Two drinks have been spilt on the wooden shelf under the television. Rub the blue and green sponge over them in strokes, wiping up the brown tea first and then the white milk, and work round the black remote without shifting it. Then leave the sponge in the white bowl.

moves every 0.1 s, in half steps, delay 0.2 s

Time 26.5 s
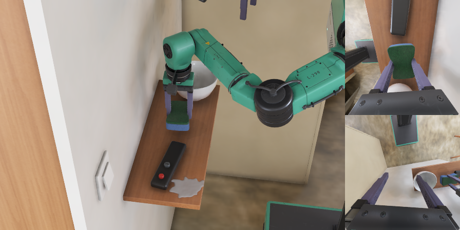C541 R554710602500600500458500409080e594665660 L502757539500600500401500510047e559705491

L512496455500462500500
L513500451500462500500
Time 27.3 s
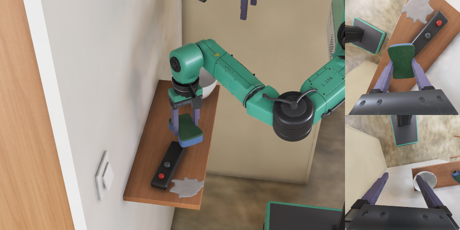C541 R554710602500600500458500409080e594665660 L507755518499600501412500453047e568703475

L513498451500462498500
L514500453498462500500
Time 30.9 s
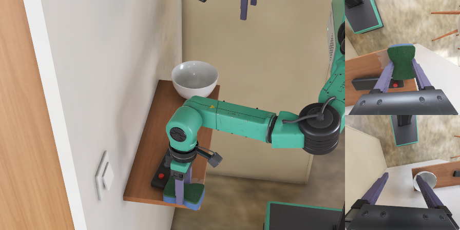C541 R554710602500600500458500409080e594665660 L504768476500600500466500406047e579702465

L527500568
L522500555
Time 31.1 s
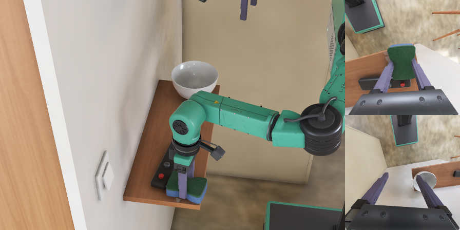C541 R554710602500600500458500409080e594666660 L507768484499600499466499406047e580702464

L515500536
L506502509
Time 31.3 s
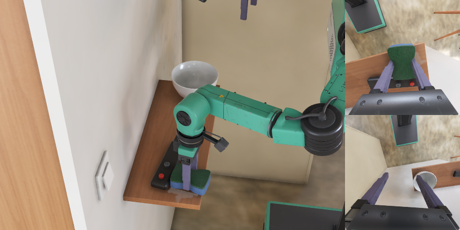C541 R555710602500600500458500409080e594666660 L509768489499600499466499406047e580702464

L497502484
L489500461
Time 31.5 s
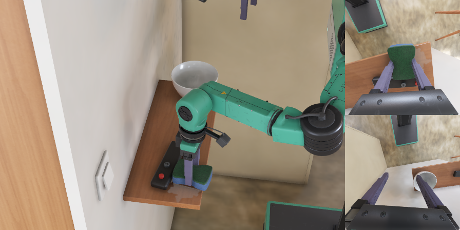C541 R554710602500600500458500409080e594666660 L510768492499600499466499406047e580702464

L481500442
L478500435
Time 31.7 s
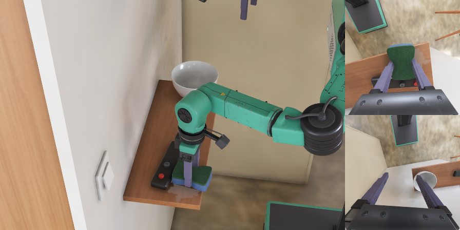C541 R555710602500600500458500409080e594666660 L509768488500600500466500406047e580702464

L478500435500500500500
L484500448
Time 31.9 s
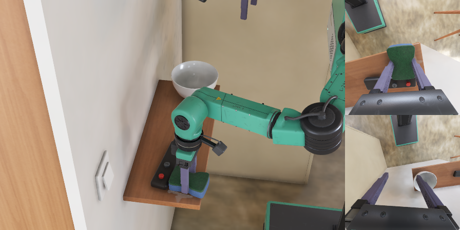C541 R555710602500600500458500409080e594666660 L506768481500600500466500406047e579702465

L492500469
L501500494
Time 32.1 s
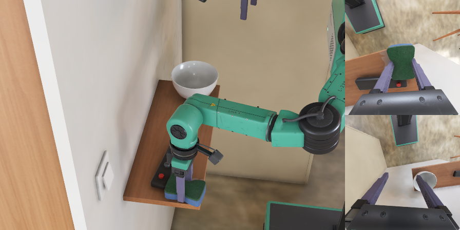C541 R554710602500600500458500409080e594666660 L504768475500600501466501406047e578702466

L507500517
L515500540
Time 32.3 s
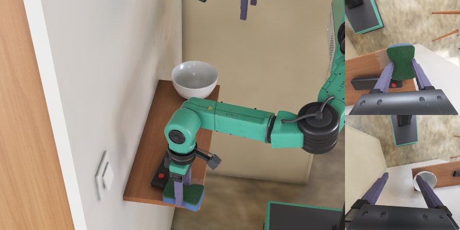C541 R554710602500600500458500409080e594666660 L504768474500600501466501406047e578702466

L523500559
L527500568
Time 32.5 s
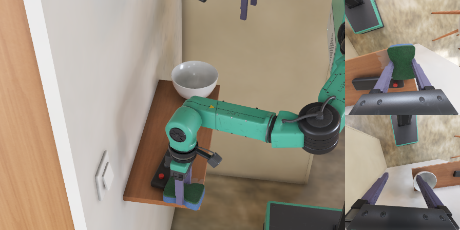C541 R554710602500600500458500409080e594666660 L504768476500600500466500406047e578702465

L527500568
L522500555
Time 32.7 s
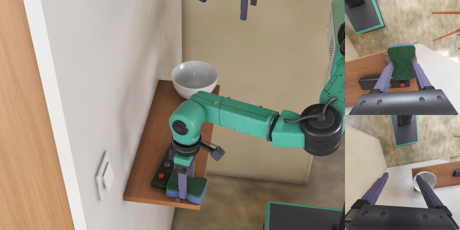C541 R554710602500600500458500409080e594666660 L507768482500600500466500406047e579702465

L515500538
L510500521
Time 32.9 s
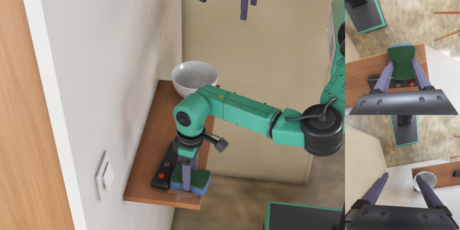C541 R555710602500600500458500409080e594666660 L509768489499600499466499406047e580702464

hold
hold
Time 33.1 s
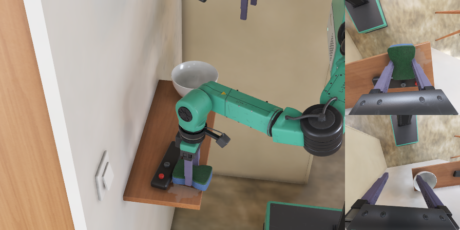C541 R554710602500600500458500409080e594666660 L510768492499600499466499406047e580703464

hold
L505484503
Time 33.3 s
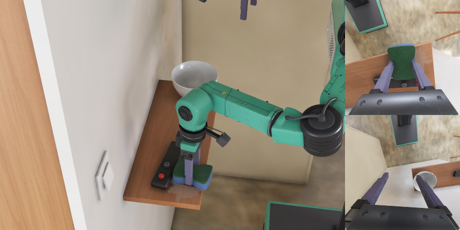C541 R554710602500600500458500409080e594666660 L510768492500600500466500406047e580703464

L509464502
L511442504
